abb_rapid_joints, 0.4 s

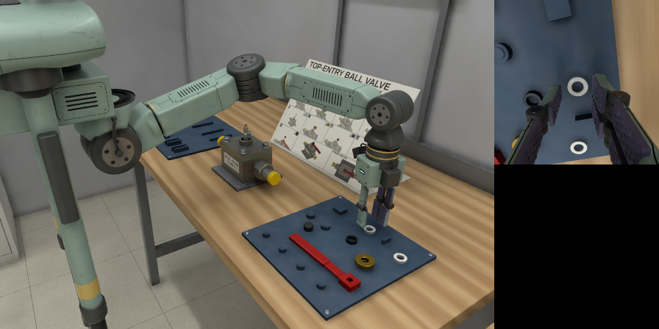R joints -2 107 94 82 72 88 -157, 674 -370 39, 0 0 -100, 98 -21 0, 34. Torso joints 589. Base. Camera 73 -834 534, 46 76 -46, 85 -52 0
MoveAbsJ [-2.0,107.4,94.5,81.8,72.2,88.3,-156.7], vmax, fine, tool0;
g_MoveTo 33.7;
Set_torso [589.4];
Set_base [0.0,0.0,0.0];

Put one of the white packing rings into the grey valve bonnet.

MoveAbsJ [-2.0,106.4,95.6,82.2,73.0,86.9,-158.8], vmax, fine, tool0;
Set_base [0.0,-0.1,0.0];
